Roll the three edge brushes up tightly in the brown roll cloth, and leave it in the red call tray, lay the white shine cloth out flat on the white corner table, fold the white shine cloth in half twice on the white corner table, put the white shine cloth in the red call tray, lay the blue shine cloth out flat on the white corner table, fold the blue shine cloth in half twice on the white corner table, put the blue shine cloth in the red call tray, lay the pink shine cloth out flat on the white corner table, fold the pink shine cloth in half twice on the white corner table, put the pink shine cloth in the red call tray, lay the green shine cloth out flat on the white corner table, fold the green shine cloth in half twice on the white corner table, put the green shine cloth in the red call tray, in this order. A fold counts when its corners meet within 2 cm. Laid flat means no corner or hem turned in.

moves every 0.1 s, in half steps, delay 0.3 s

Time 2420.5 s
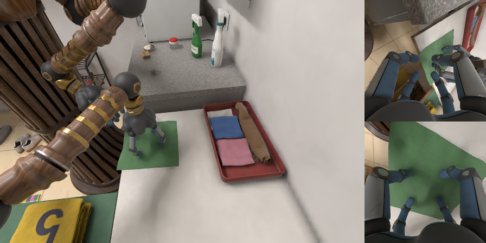C547 R457643355500600499595500469104t500439679i561500678m500562679r438500679e403576266 L420631380565574484568452555053t500536679i536500679m500463679r464500679e461523395

hold
Rr501501500
hold
hold
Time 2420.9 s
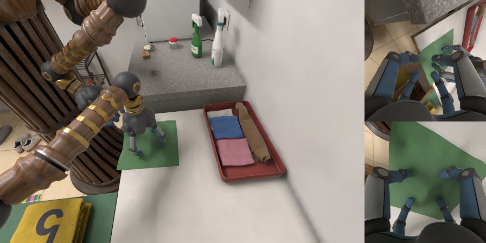C547 R457643355500600499596500471104t500439679i561501679m500562679r438499679e404576266 L420631380565574484568452555053t500536679i536500679m500463679r464500679e461523395

R498500502r501501500e500496498
R498496502e500494496
R498490500e500494498
R500484500e500492496
R500478500e500490496
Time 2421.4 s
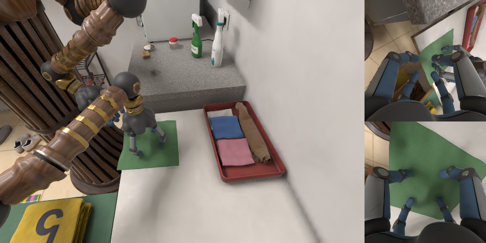C547 R457643355500600500596500472104t500438679i562500679m500562679r438500679e404575266 L420631380565574484568452555053t500536679i536500679m500463679r464500679e461523395

R500478498r500499500e500492498
R502478498e498490494
R502482498500500500500t500503500i496500500m500497500r503500500e498490494
R502484496500498500500t500508500i491500500m500491500r508500500
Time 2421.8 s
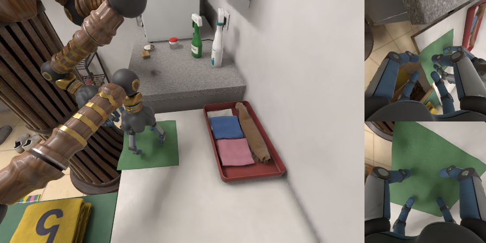C547 R457639354500600500596500472104t500438679i562500679m500562679r439500679e404573266 L420631380565574484568452555053t500536679i536500679m500463679r464500679e461523395

R503484492500496500500t500512500i487500500m500488500r512500500
R505484488500492500500t500512500i487500499m500488500r512500500
R505484486500488500500t500512500i487500499m500488500r512500500
R505484484498484500500t500504500i496500500m500496500r504500500
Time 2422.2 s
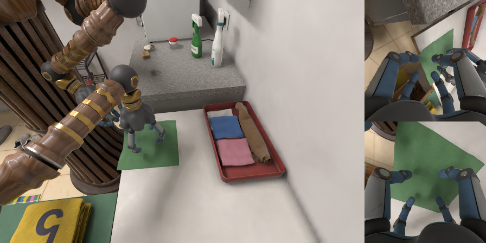C547 R458635353500600500596500473089t500446679i555500679m500555679r445500679e403571265 L420631380565574484568452555053t500536679i536500679m500463679r464500679e461523395

R507486481498482500500t500505498i491500497m500491497r509500497
R508486479500480500500t500502500i498500500m500497500r502500500
R508486479500480500500t500504500i496500500m500496500r504500500
R506486479500480500500t500502501m500498501
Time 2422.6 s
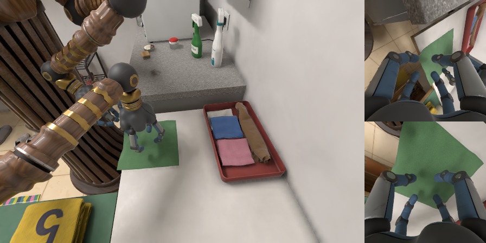C547 R459632348500600500599500485069t500456678i544500678m500545678r455500678e401568263 L420631380565574484568452555053t500536679i536500679m500463679r464500679e461523395

R507488481500480500500t500503499i495500498m500494498r506500498
R505490484500482500500t500511496i484500494m500483494r516500494
R505490486498486500500t500501500i499500500m500499500r501500500e493484493
R503492490498490500500t500505499i494500499m500494499r506500499
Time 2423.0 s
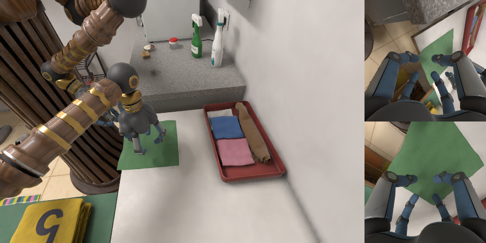C547 R461629343500600500600500500061t500460678i540500678m500540678r460500678e399566261 L420631380565574484568452555053t500536679i536500679m500463679r464500679e461523395

R502494494500492500500t500495503i508500504m500509504r492500504
hold
R500498500
hold
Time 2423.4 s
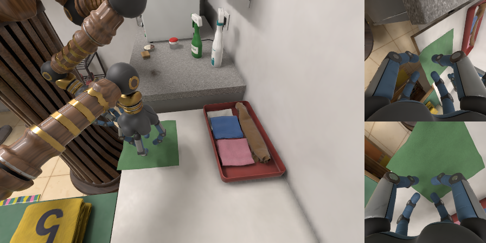C547 R462628340500600500600500509049t500465677i534500677m500533677r466500677e397563260 L420631380565574484568452555053t500536679i536500679m500463679r464500679e461523395

Rt500499500
hold
L498500502
R498500502e500496500 Le504500500
Re498492502 Le502498498
Re498492502 Le502496496
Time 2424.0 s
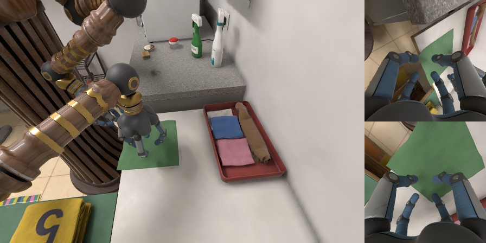C547 R462628340500600500600500510060t500460679i539500679m500540679r460500679e397563259 L420631380565574484568452555053t500536679i536500679m500463679r464500679e461523395

Re498490502 L498502504e502496494
Re498486502 Le502494494
Re496488502 Le502494494
Re496486502 Le502494494
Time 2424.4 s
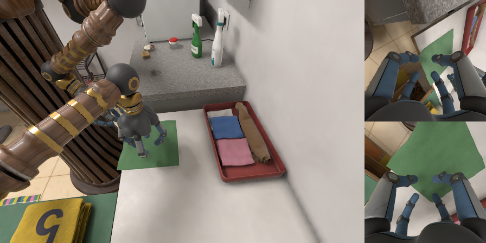C547 R462628340500600500600500510060t500460679i539500679m500540679r460500679e397561260 L420631380565574484568452555053t500536679i536500679m500463679r464500679e461523393

Re496484504 Le500492494
Re496484504 Le500492494
Re496482504 Le500490496
Re496482504 Le500490496
